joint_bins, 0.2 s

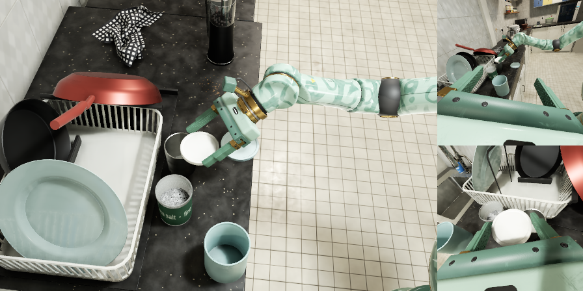R joints 37 30 -21 93 -151 65 -25, 635 -221 1039, 74 41 -54, 48 -88 0, 84. L joints 27 67 -22 128 132 -43 124, 408 153 1191, 32 -93 -19, -90 -23 -37, 110. Torso joints 395. Camera 561 342 1806, 4 -59 -81, -99 -10 3

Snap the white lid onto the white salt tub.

133 119 125 123 125 131 123 158 128 128 128 128 128 128 128 255 128
